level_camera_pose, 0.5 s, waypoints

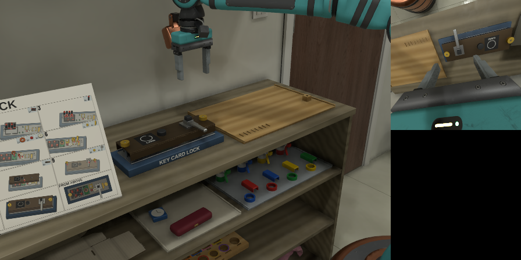R -18 351 1111, 0 100 0, -81 0 -59, 80. Base. Camera 592, -2 43 90, 100 4 0
R495588528500600500419500441080 B500500500

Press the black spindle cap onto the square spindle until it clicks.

R496589527501600500419501441080
